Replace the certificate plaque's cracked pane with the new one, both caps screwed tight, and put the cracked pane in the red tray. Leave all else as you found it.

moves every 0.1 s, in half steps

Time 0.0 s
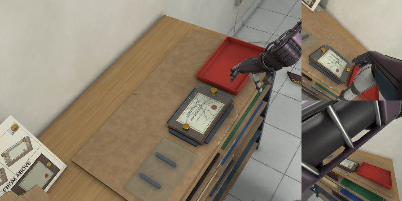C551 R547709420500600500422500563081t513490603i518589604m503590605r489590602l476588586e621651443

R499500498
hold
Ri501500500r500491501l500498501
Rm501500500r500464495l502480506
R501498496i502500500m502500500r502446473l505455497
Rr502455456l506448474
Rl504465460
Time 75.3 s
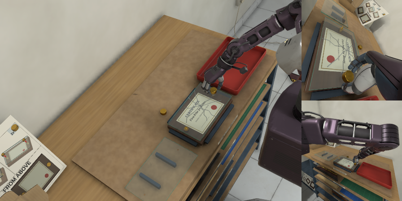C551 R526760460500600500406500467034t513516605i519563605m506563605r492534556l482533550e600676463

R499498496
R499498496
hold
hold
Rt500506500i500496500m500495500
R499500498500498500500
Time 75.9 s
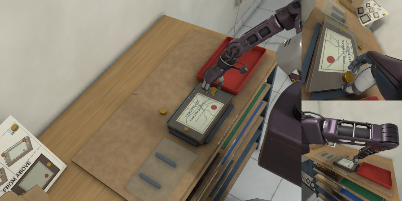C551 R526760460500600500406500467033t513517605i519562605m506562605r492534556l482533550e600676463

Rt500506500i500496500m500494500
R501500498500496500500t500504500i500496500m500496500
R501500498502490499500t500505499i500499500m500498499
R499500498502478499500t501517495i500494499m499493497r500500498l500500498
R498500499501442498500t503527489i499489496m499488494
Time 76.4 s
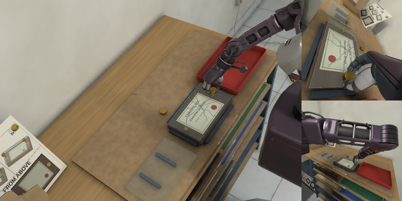C551 R526760460500600501409501459022t513522605i519557605m505556605r492534555l482533550e599677463

R499498498500406500500t502528488i499488496m499487494r500500497l501500498e466548502
R497498497498386501500t501527489i499488496m500486494l501500498
R497498497498382501500t500525490m500487495r500500498
R495496496500382500500t499524491i498489497r500500498l500500498
R495498494500380500500t498521492i498492498m500490497r500500498l500500498e393494496
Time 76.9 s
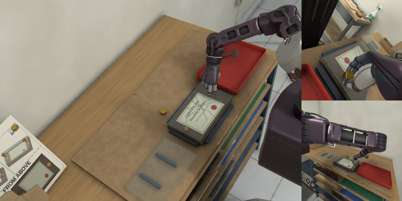C551 R526760460499600500478500403018t515524604i520555604m505555604r492534552l483533547e583686464

R497498495500382500500t497517494i498494498m500492497r500500498e384472491
R495498494500386500500t496512497i499497500m500496499r500500498l500500498e378448481
R497498495502384499500t496508498i500499500m500497500r499500498
R499496496502382499500t495507498i500499500m500498500l500501499
R499498496502382499500t495506498i500499499r500501499e416454465
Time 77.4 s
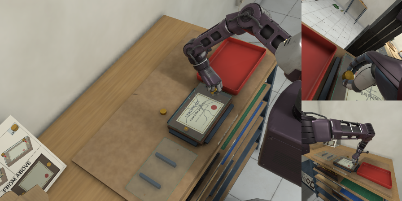C551 R526760460499600499564500423020t515523605i520556605m505555605r492533549l482533544e556675459

R499498496501382498500t496505499m500499500
R499498496501382498500t496507499m500497499r500502500
R501498496500380500500t496511497i499496499m500494498
R501498496502382501500t497518494i499493498m500491496e497474495
R502498494502382501500t498517494r500501499l500501499e512480503
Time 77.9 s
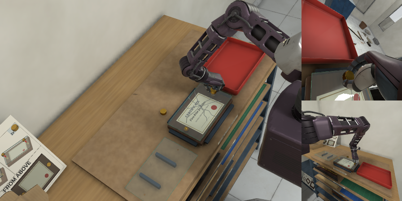C551 R526760460500600499596500527020t513523604i520556605m506556605r492535549l482534544e547667454

R501498496500382500500t498516495i499493499e526488512
R501498496500380500500m499491497e537494517
R501498496502382501500r500500499e553500524
R501498496502380501500t499514496i499495499m499492498e578510533
R501498496499380502500t499512497i500496499m500494498e600518536
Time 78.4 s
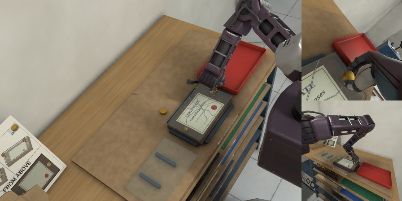C551 R525760460501600500526500597020t512524604i520555605m505556605r492536547l482535543e558666459

R503498497499382502500t499509498i500497499m500495498e620522533
R503498497499382502500t499507498i500499499m500496498e634526525
R501498496499380502500t499505499m500497499r499500501e646534514
R501498498501380502500i499500500l500499501e646538501
R501498498501386502500t499508498i500498500m500495499r500500502l500499502e626536491
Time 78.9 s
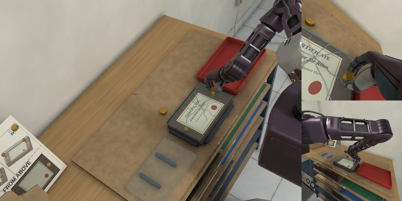C551 R526760460501600499437501578021t512522605i520556605m505556605r492536548l482535543e590673464

R500496500501422502500t500513496i499496499m500493497r500500501l500500501
Rt500514496i499495498r500500499
Rt499512497i499495499l500501499
Rt499513497m500492498
Rt500517495i500493499m500491497
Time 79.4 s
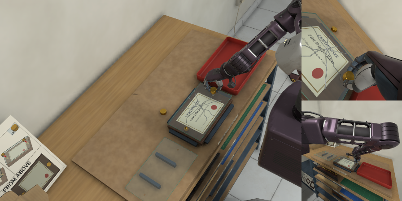C551 R526760460500600500410500543020t513523605i519555605m505556605r491536548l481535544e599675463

R499498498499502502500t500510498i500496499m500495499
R499498498500508500500t500501499i500500499m500500499
R499498498500532500500t500498500i499503500m500502500
R499500498500572500500t500496500i499505500m500504500
R501500498500602500500t500494500i500506501m500505500r500500501l500500501e451542504
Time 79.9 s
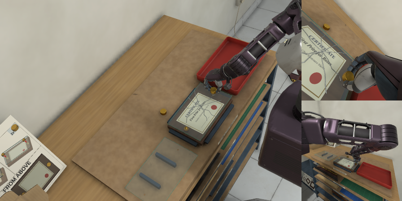C551 R526759460500600500418500557023t512521605i519557605m506558605r491536548l481535543e597678464

R499500498501616498500r500500503
R497502495499612498500r500499503l501498503e393504504
R497502495501598498500t500499500r500497504l500499503
R500498500502586499500r500498503l501498505
R502496501502586499500r500499503e380434475
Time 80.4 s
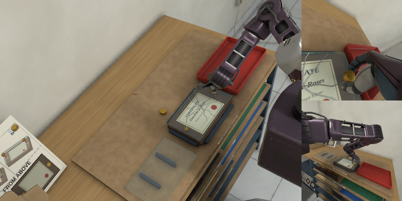C551 R525760460500600499495501600033t512516605i520562606m506562605r491534552l482534546e572676464

R502496501501602498500e383442466
R502496501501614496500r500500502e399460462
R501498498501618498500e424478467
R499498498500618500500e456502481
R499498498498620499500r500501501e476518491
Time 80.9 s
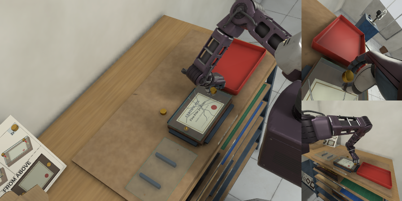C551 R526759460500600500584500554033t512516605i520562606m506562605r491533555l482533550e551668456

R501498498498618499500e485514494
R501498498500616500500e492514498
R499498498500618500500e503514503
R501498496498616499500
R501498498500618500500
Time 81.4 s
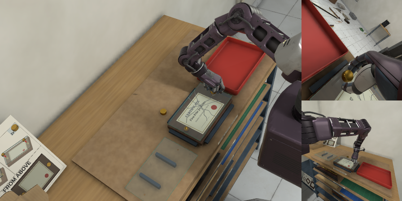C551 R525759460500600500589500454033t512516605i520562606m506562605r492534555l482533550e551672456

R502500499500616500500
R501500498499616502500e574524530
R501500496499618502500e599524531
R503498497499616502500
R503498497499616502500
